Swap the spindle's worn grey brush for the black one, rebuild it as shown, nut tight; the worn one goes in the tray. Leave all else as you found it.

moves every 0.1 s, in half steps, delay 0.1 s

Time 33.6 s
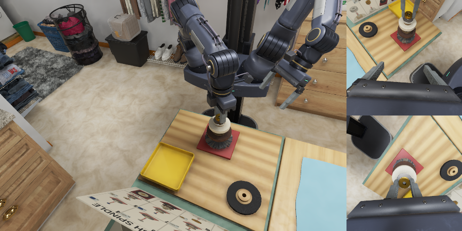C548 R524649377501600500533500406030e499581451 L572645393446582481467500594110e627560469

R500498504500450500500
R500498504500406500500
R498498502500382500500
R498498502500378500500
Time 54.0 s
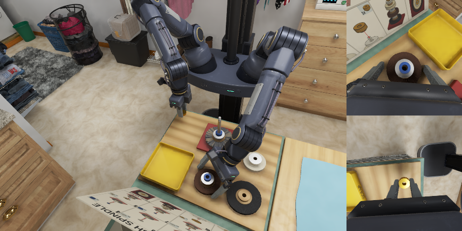C548 R488675409500600500544500590029e461578473 L506684332446582481467500595110e576595399

L533462515
L549450524
L567448537
L578454549
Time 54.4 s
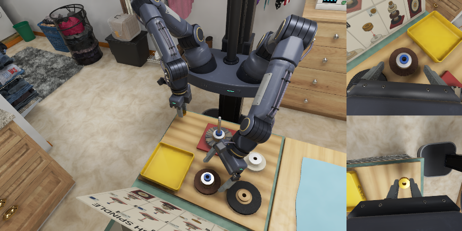C548 R488675409500600500544500590029e461578473 L516675337445582481467500594110e584585404

L584460557
L584464559e572450545
L582468561e568456549
L577468565500500498460e562458555
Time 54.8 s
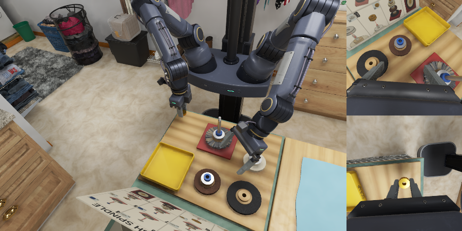C548 R488675409500600500544500590029e461578473 L533667349445582481467500594110e599574414

L557472570502500498460
L537476574502502500460
L507484580
L483490583
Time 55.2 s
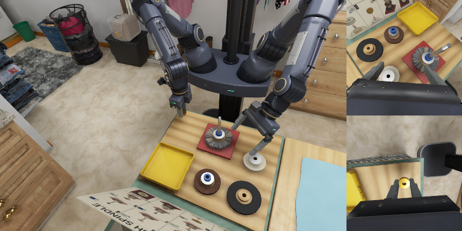C548 R488675409500600500544500590029e461578472 L541663363445582481467500595098e607566426

L465494585500500498465
L461496572
L468498553500500500500
L479500533
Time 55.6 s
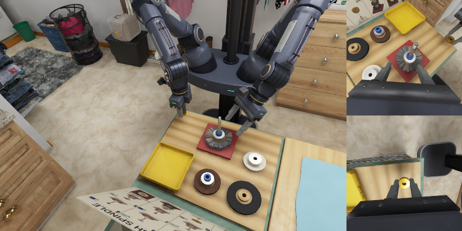C548 R488675409500600500544500590029e461578472 L534662377446582481467500595070e606563432

L491500518
hold
hold
hold
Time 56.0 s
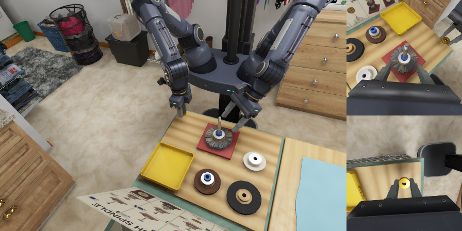C548 R488675409500600500544500590029e461578472 L532662380446582481467500595065e606563433

hold
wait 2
L490506498
L478514495
L462526490
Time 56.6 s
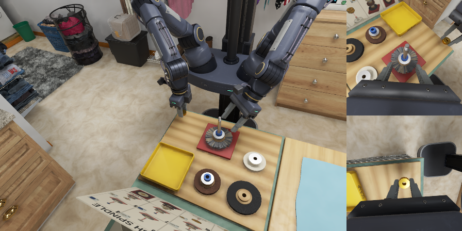C548 R488675409500600500544500590029e461578472 L530664379446582481467500595063e604563431

L455532486
L460532488
L472528493
L486526497
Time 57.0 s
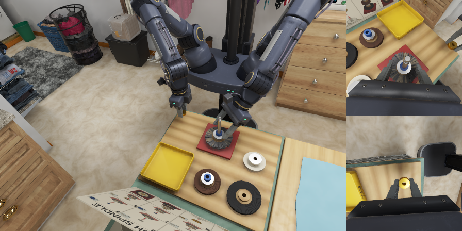C548 R488675409500600500544500590029e461578472 L523670376446582482467500595063e597567424

L494522498
L498512500
hold
hold
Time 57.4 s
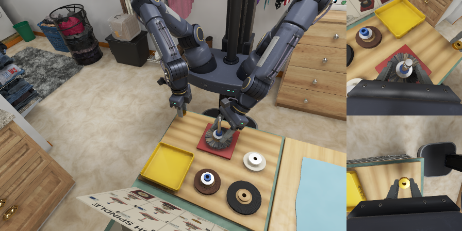C548 R488675409500600500544500590029e461578472 L522674376446582481467500595063e596569421

L500498502500500500470
hold
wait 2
L502498502
hold
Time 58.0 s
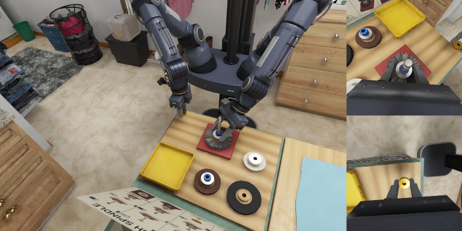C548 R488675409500600500544500590029e461578472 L522673376446582482467500595045e596569421

hold
hold
L500492502
L500482502
L500464502
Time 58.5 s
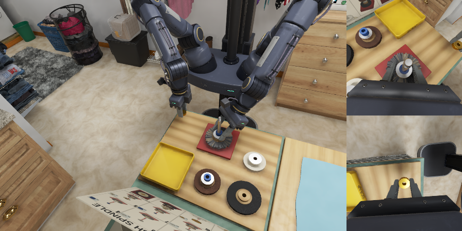C548 R488675409500600500544500590029e461578472 L522673376446582482467500595045e596568421

L500448502
L502430502
L500416502
L500410502
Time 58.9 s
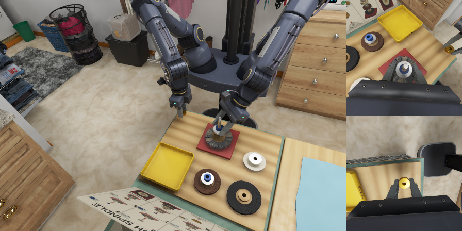C548 R488675409500600500544500590029e461578472 L522661376446582481467500595045e598563431

L500412502
L504424500
L508440500
L516460503
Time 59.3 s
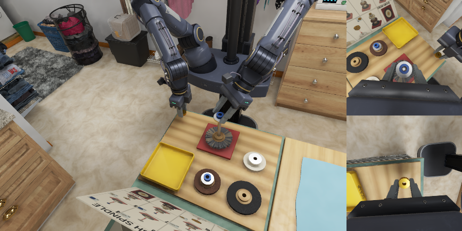C548 R488675409500600500544500590029e461578472 L522644376446582481467500595045e601560439

L526476503
L542494504
L556508502
L564528503
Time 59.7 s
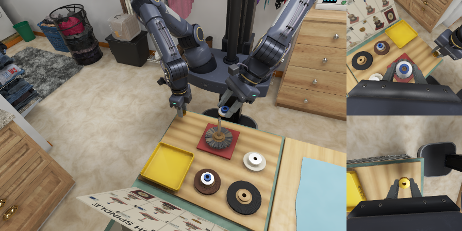C548 R488675409500600500544500590029e461578472 L529641376446582481467500595045e607559442

L568548503
L570566503
L570580505
L568586505
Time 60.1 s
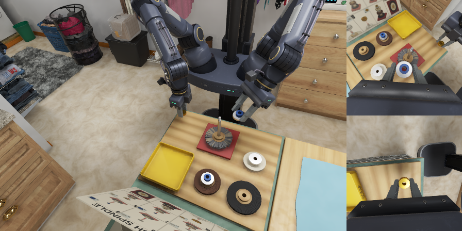C548 R488675409500600500544500590029e461578472 L541650376446582481467500595045e610560442

L566586503
L554578502
L542568504
L528560503
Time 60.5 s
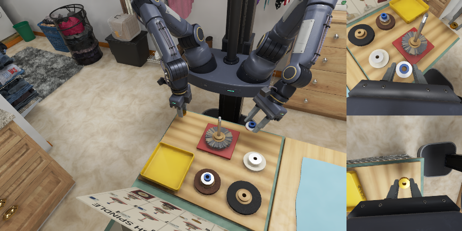C548 R488675409500600500544500590029e461578472 L555669377446582482467500595045e612563433

L518552503
L508540502
L502524502
L500508502
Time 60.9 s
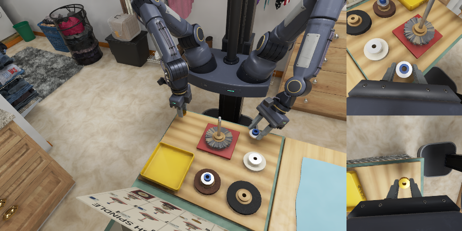C548 R488675409500600500544500590029e461578472 L558678377446582482467500595045e613567428

hold
hold
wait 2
L500504502
L500510502
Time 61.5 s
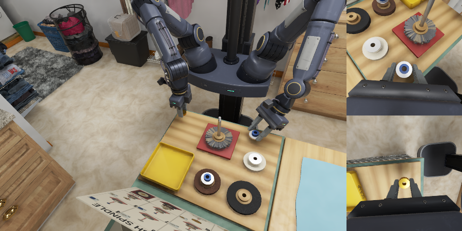C548 R488675409500600500544500590029e461578472 L558680377446582482467500595045e613567427

L500516502
L500516502
L500514502
L500510502500500500519
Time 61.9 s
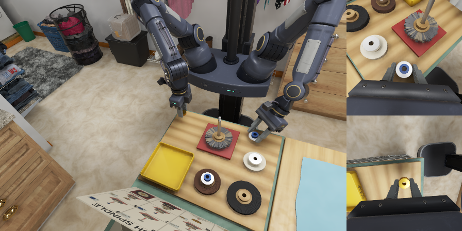C548 R488675409500600500544500590029e461578472 L558683377446582482467500595045e613569424

hold
L500500502
hold
hold
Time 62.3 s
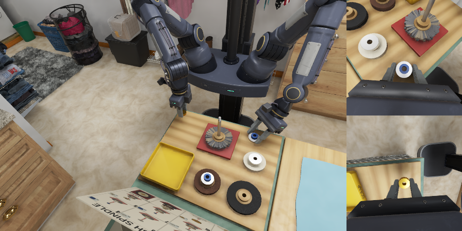C548 R488675409500600500544500590029e461578472 L558684377446582482467500595055e613570423

hold
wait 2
L500486502
L496472504500500500492
L484454505
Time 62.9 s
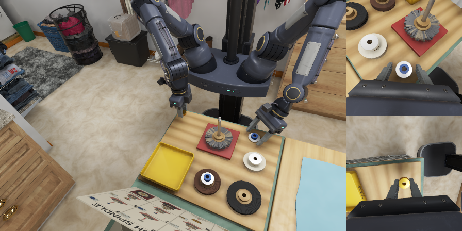C548 R488675409500600500544500590029e461578472 L558683377446582482467500595064e613568425

L466442507
L440440508
L419448511
L411456512
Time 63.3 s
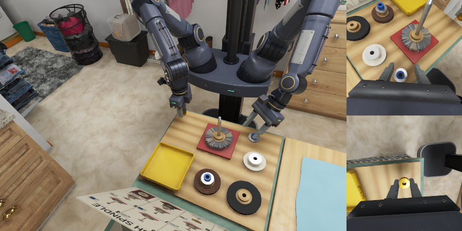C548 R488675409500600500544500590029e461578472 L549672378446582482467500595056e608563432

L415462513
L440472510
L462480506
L484490503
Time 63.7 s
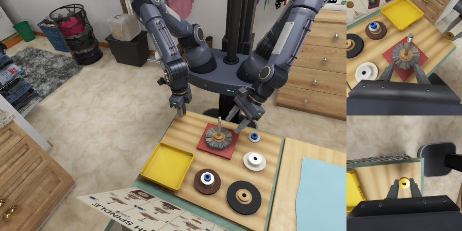C548 R488675409500600500544500590029e461578472 L534665380446582482468500595056e602562433

hold
hold
hold
hold
hold
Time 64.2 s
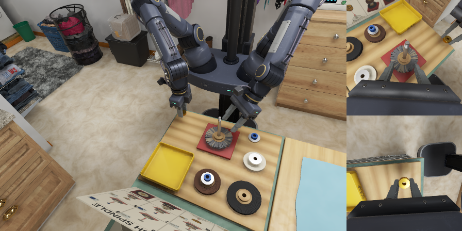C548 R488675409500600500544500590029e461578472 L532664380446582482467500595056e601562434

hold
L490506498
L478514493
L464526489
L456532488
L460532488
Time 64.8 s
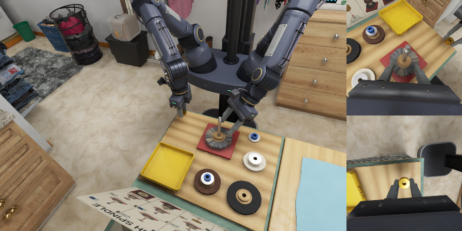C548 R488675409500600500544500590029e461578472 L527668378446582482467499595056e595564428

L472528493
L486524497
L494520500
L498512500
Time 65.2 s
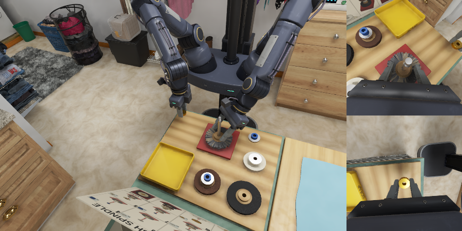C548 R488675409500600500544500590029e461578472 L522675376446582482467500595056e591568422

hold
hold
L502498502498500500470
hold
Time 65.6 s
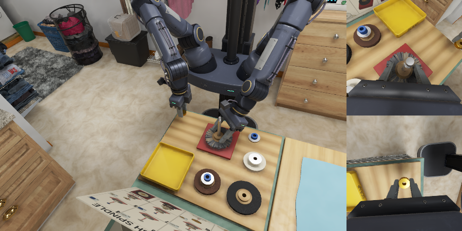C548 R488675409500600500544500590029e461578472 L522676376446582482467500595056e591568422

hold
hold
hold
hold
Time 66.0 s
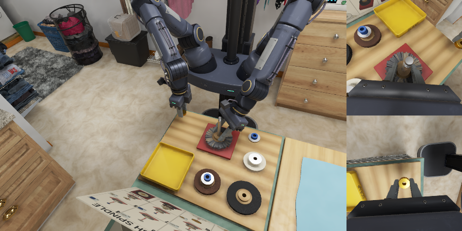C548 R488675409500600500544500590029e461578472 L522676376446582481467500595037e591568422

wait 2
L500488502
L500472502
L500444502e507478536
L500424502
